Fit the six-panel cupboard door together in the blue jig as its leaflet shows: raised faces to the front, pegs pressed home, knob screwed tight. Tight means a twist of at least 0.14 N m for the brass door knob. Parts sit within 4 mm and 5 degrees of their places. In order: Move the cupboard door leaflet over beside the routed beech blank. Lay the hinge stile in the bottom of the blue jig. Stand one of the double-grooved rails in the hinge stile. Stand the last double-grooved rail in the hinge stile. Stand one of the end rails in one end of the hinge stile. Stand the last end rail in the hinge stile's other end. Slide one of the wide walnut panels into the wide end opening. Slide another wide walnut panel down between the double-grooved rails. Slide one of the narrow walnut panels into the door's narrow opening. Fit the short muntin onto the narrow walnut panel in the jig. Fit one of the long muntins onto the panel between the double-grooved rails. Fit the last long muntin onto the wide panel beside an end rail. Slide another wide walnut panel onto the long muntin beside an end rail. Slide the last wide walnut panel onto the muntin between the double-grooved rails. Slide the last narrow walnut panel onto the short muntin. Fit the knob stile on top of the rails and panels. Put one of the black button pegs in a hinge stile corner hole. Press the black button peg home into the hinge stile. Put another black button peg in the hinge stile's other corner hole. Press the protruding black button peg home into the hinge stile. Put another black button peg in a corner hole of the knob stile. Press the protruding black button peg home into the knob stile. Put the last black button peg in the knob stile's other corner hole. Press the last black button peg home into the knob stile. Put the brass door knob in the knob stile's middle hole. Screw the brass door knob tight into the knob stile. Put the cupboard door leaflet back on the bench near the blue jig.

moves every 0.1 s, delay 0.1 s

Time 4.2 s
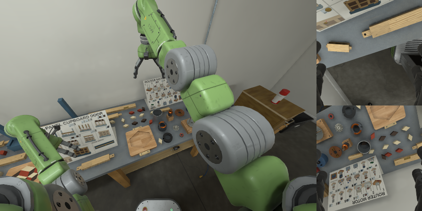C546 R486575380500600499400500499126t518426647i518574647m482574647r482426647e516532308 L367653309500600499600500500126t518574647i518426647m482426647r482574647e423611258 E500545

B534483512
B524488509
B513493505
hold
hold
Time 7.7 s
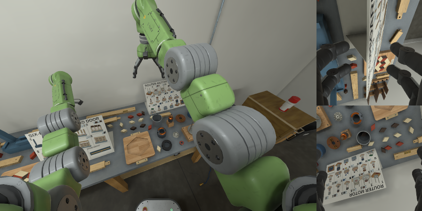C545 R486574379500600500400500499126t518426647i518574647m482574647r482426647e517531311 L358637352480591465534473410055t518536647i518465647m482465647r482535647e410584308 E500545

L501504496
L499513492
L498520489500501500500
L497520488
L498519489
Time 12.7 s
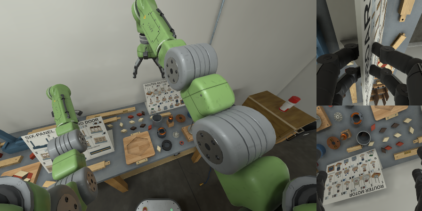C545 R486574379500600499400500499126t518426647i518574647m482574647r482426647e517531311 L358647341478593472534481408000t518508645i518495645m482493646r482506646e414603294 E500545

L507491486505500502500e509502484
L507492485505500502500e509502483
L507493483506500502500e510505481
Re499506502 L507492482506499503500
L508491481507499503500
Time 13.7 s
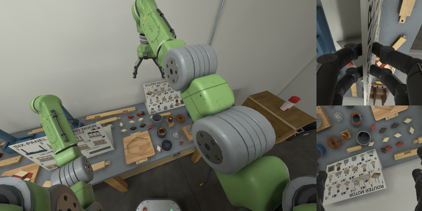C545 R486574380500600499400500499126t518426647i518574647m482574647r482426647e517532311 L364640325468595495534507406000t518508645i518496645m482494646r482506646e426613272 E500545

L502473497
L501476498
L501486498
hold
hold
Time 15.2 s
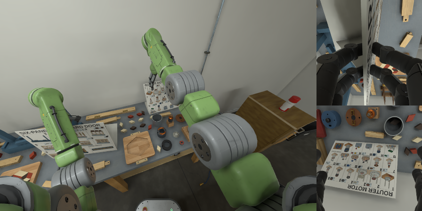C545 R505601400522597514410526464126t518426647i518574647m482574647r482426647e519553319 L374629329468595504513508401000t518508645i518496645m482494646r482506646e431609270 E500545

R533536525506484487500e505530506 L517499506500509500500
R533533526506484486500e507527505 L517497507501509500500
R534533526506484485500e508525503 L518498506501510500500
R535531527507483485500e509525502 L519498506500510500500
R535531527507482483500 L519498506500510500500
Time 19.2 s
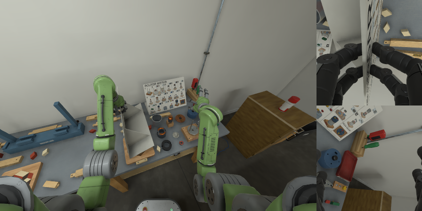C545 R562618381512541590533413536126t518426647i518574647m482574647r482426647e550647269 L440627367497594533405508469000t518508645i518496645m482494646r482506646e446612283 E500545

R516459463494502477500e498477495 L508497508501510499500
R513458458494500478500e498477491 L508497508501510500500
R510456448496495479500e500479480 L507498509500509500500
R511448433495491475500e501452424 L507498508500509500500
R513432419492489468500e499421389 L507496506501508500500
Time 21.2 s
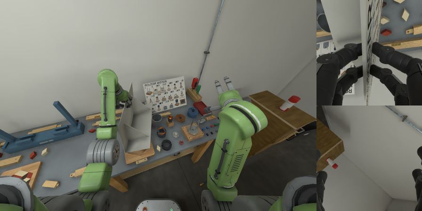C545 R574580343540540582460426555126t518426647i518574647m482574647r482426647e548622253 L447625376507594532400508500000t518508645i518496645m482494646r482506646e446609292 E500545

hold
B496495505
B489486514
B481475526
B473466536
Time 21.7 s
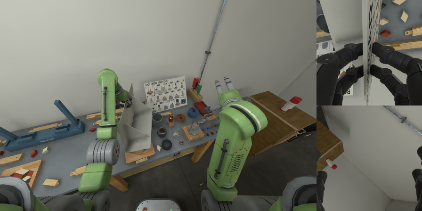C546 R574580343541540582460427555126t518426647i518574647m482574647r482426647e550622250 L448626375508595532400508500000t518508645i518496645m482494646r482506646e448609290 E500545

B467458544
B463452549
Lt500478488i500529481m500535474 B462449552
B462449553
B464452551
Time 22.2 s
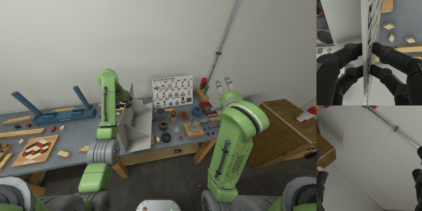C545 R575580343541539583460426555126t518426647i518574647m482574647r482426647e549622253 L448625376507594532400508500000t518508645i518496645m482494646r482506646e447609293 E500545

B467457546
B473464538
B479473528
B486483518
hold
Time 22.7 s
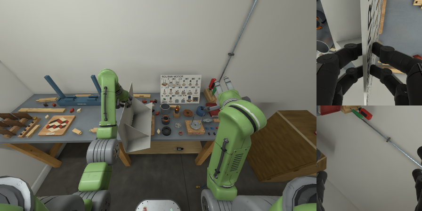C545 R574580344540540583461426555126t518426647i518574647m482574647r482426647e547622254 L447625377507594532400508500000t518508645i518495645m482494646r482506646e445609293 E500545

hold
hold
hold
hold
hold
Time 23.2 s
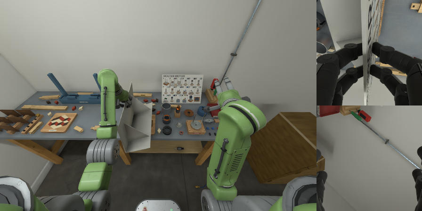C546 R574580343540540582460427555126t518426647i518574647m482574647r482426647e549622252 L447626376508595532400508499000t518508645i518495645m482494646r482506646e447609291 E500545

hold
hold
hold
L498500501
L499499500
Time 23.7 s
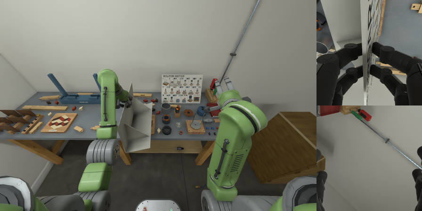C545 R574580343540540582460426555126t518426647i518574647m482574647r482426647e548622253 L447625376507594532400508500000t518508645i518495645m482494646r482506646e446609293 E500545

L500497505
L501494515
L502495522
L502498523500500500500
L501500517
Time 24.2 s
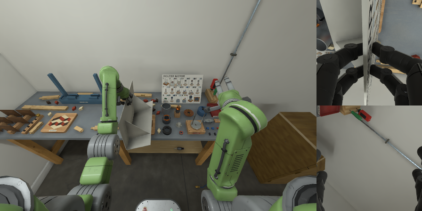C545 R574580343540540582460426555126t518426647i518574647m482574647r482426647e548622253 L447624382507595532400508500000t518508645i518495645m482494646r482506646e446606297 E500545

hold
hold
hold
hold
hold
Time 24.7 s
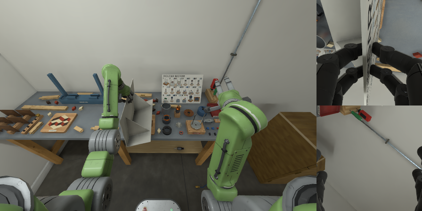C545 R574580343540540582460426555126t518426647i518574647m482574647r482426647e548622252 L447625387507595531400508500000t518508645i518495645m482494646r482506646e446604300 E500545

L500498499
L500498498
hold
hold
hold
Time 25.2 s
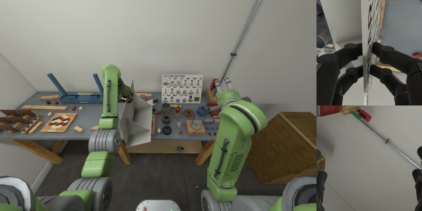C545 R574580343540540582460426555126t518426647i518574647m482574647r482426647e548622252 L447625386507595531400508500000t518508645i518495645m482494646r482506646e446605300 E500545

L492505498
L484513498499499500500
L481517498
L483515499500499499500
L489513499500499500500
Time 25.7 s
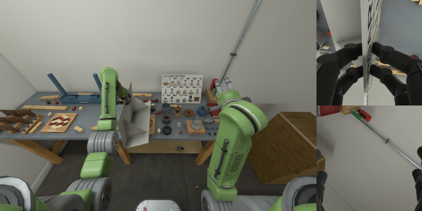C545 R574580343540540582460426555126t518426647i518574647m482574647r482426647e548622252 L442629386507595530400508499000t518508645i518495645m482494646r482506646e444607300 E500545

L497510498
L504506498500500501500
L509503498500500503500
L512501498500500505500
L514500498501500505500t500478487i500528482r500466475
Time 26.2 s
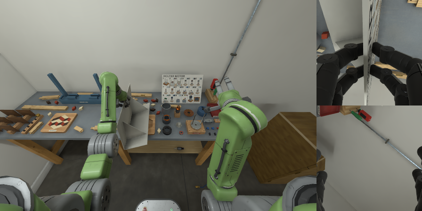C545 R574580343540540582460426555126t518426647i518574647m482574647r482426647e548622252 L441635386505595530400506498000t518508645i518495645m482494646r482506646e444610299 E500545

L514500499501500505500
L514500499500500505500
L514499498500500506500
L514500498500500506500
L514500498500500506500
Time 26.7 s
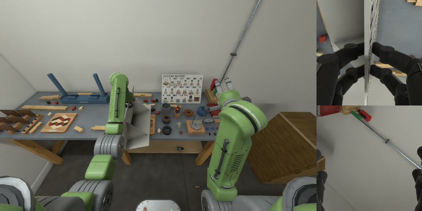C545 R574580343540540582460426555126t518426647i518574647m482574647r482426647e548622252 L448636386495595530400496498000t518508645i518495645m482494645r482506645e450611298 E500545

L514500498500500505500
L514500499500500505500
L514500499500500505500
L514500498500500506500
L513500498501500506500
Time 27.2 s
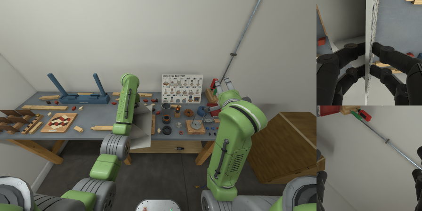C545 R574580343540540582460426555126t518426647i518574647m482574647r482426647e548622252 L455637386486594530401486498000t518508645i518495645m482494645r482506645e456612298 E500545

L512501498501500505500
L511502498500500504500
L510503498500500505500
L510503499500500505500
L511503499500500505500
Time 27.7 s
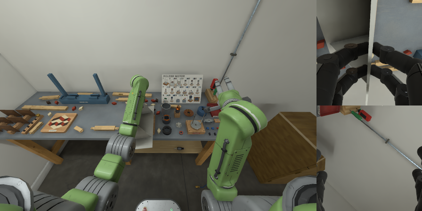C545 R574580343540540582460426555126t518426647i518574647m482574647r482426647e548622252 L461638386477592530403476498000t518508645i518496645m482494645r482506646e461613298 E500545

L511502499500500504500
L511503498500500504500
L510503498500500505500
L510503498500500505500
L510504498500500505500
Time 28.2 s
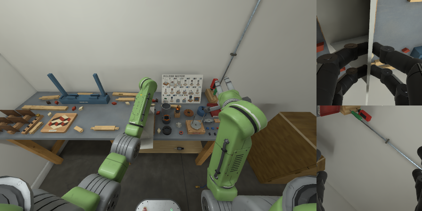C545 R574580343540540582460426555126t518426647i518574647m482574647r482426647e548622252 L466641386469590530405468498000t518508645i518495645m482494645r482507645e466613298 E500545

L510504498500500505500
L510504498500500504500
L510504499500500504500
L510504499500500505500
L510503498500500505500
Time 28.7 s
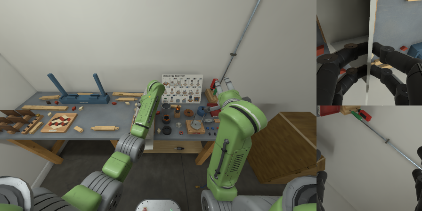C545 R574580343540540582460426555126t518426647i518574647m482574647r482426647e548622252 L472643386461587530408460498000t518508645i518496645m482494645r482507645e470613298 E500545

L510503498500500504500
hold
hold
hold
hold
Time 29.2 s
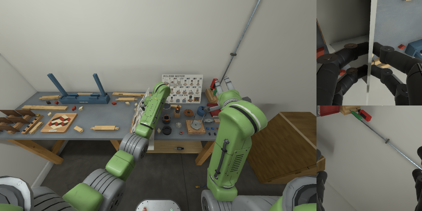C545 R574580343540540582460426555126t518426647i518574647m482574647r482426647e548622252 L475645386456585530411455498000t518508645i518496645m482494645r482507645e474612299 E500545

hold
L499499499
L498499499
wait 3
L499500499t500488495i500515493m500519490r500480490
Lt500501500i500501500m500501500r500499500
Li500499500m500499500r500501500
Lt500501500i500499500m500499500r500501500
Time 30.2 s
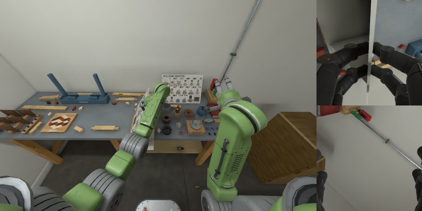C545 R574580343540540582460426555126t518426647i518574647m482574647r482426647e548622253 L475645387456585530411455498000t518510646i518494646m482493646r482508646e473612299 E500545

Lt500501499i500498499m500499499r500501499
Lt500502499i500498499m500498499r500502499
Lt500510500i500488500m500489500r500510500
Lt500515501i500482501m500482501r500517500
Lt500519501i500479501m500479501r500519501
Lt500514501i500483501m500483501r500516501
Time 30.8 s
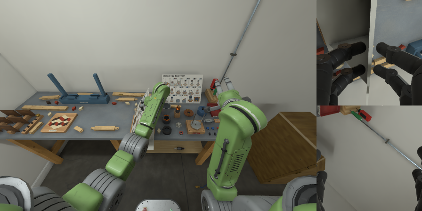C545 R574580343540540582460426555126t518426647i518574647m482574647r482426647e548622252 L475645386456585530411455498019t518519646i518484646m482484646r482517646e473612299 E500545

hold
hold
hold
hold
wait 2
R499497498t500506500i500495500m500495500r500505500 L505488494e504499500
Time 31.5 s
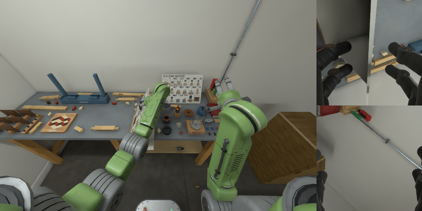C545 R574580343540540582460426555126t518426647i518574647m482574647r482426647e548622252 L475645386456585530411455498050t518533647i518468647m482467646r482533647e473612299 E500545

R499495498t500511500i500489500m500489500r500511500 L510478490e507496500
R499494498499500500500t500511500i500488500m500488500r500512500e500498511 L512473489501499499500
R498493498t500509500i500489500m500489500r500511500e500499515 L510475489501496496500
R498493499499500500500t500507500i500489500m500489500r500511500e500498513 L504478491502490488500e502491500
R498493499t500506500i500489500m500489500r500511500 L496482493503484481500
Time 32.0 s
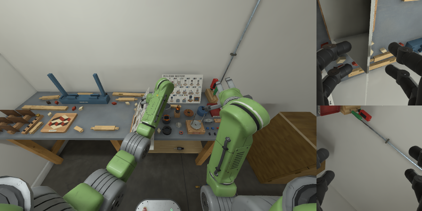C545 R574578343540540582460427556106t518438647i518561647m482561647r482439647e548621256 L480635383458586530410457495050t518533647i518468647m482467646r482533647e476609298 E500545

R497492499499501500500t500505500i500489500m500489500r500511500 L489482493504481476500
R497491498499501500500t500506500i500489500m500489500r500511500e499494514 L484480492504479475500
R497490498499500500500t500507500i500489500m500489500r500511500e500495516 L481477490504479475500e485491499
R498489498499500500500t500508500i500489500m500489500r500511500 L479476489504479474500
R499490499498501500500t500509500i500495500m500496500r500504500 L477475487504479474500
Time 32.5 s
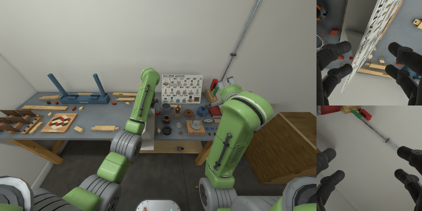C545 R573575343541542581461428557080t518448647i518545647m482545647r482455647e548619262 L476625379485595528407496462050t518533647i518468647m482467646r482533647e466606298 E500545

R498489499t500509500i500496500m500496500r500504500e499491515 L474473486504479475500
R498489499499500500500t500509500 L471472484504479475500
R499489500499500500500t500501500i500492499m500492499r500508499 L468472482504479475500
R500495501t500509498i500481496m500481496r500519496e500496512 L465470480505479475500
R501500502t500502500i500498500m500498500r500502500e500502510 L462470478505479476500
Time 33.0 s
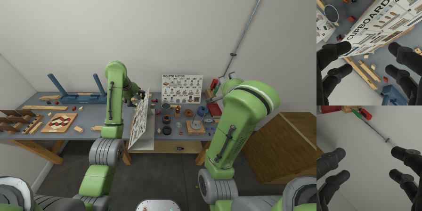C545 R573570343541544580461429559060t518461647i518537647m482537647r482463647e547614267 L464611372516591537436539433050t518533647i518468647m482467646r482533647e451603288 E500545

R501505502501500500500t500502500i500506501m500505501r500495501e500508504 L459471475505479477500
R501508500 L458474474505480479500
R501510498502500500500 L457480471505482482500
R501509498i500502500 L457486469504483486500
R502510499502500500500 L459501468503486492500
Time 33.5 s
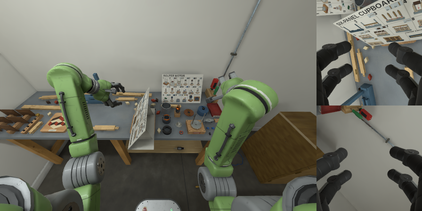C545 R573571344541543580461429558057t518463647i518537647m482536647r482464647e548616269 L443595360533576556483563424050t518533647i518468647m482467646r482533647e439603274 E500545

R502510499 L464516469502490499500
R501509499501499500500 L475533474500496507500
R501508499 L487544479499500513500
R501507499501500500500 L497551484498504517500
R501506498 L503553488497506519500
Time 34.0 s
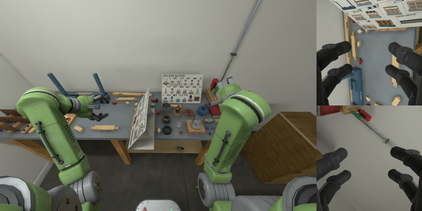C545 R574576345541541581461427557058t518463647i518537647m482536647r482464647e548621266 L427606346523574563492566425050t518533647i518468647m482467646r482533647e439616261 E500545

R501506498501500500500 L506553491496507519500
R501505498 L508551492496507518500
R501505498 L508545493496506515500
R500504498501500500500 L507535495497505511500
L504520497499503506500
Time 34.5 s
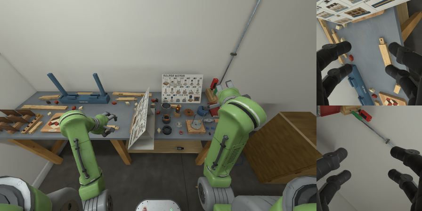C545 R574579344541540582461427556058t518463647i518537647m482536647r482464647e548625263 L429633341504582557463554424050t518533647i518468647m482467646r482533647e446632251 E500545

hold
hold
hold
hold
hold
R500500497 L501500499
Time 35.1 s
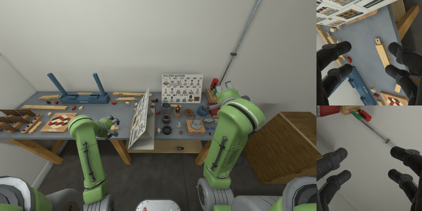C545 R574580345541540582461426555058t518463647i518537647m482536647r482464647e548625262 L430639341501583556458551425050t518533647i518468647m482467646r482533647e447635249 E500545

hold
hold
hold
hold
B500502500
B501507501
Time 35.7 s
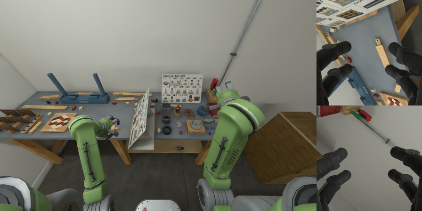C545 R574580344541540582461426555058t518463647i518537647m482536647r482464647e548625262 L430639341501583556459551425050t518533647i518468647m482467646r482533647e447635249 E500545

L500499498 B501513502
B501519503
R495498499500500499500 B502524503
R495498498 B503529504
B503533505
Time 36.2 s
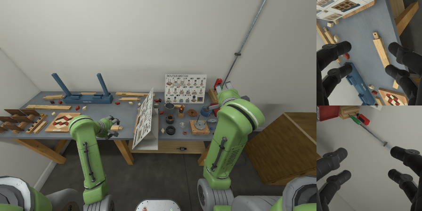C545 R573580344541540582461426555058t518463647i518537647m482536647r482464647e549625262 L430639341501583556459551425050t518533647i518468647m482467646r482533647e448635249 E500545

B503537505
B503542506
B504546506
B504550507
B505554508
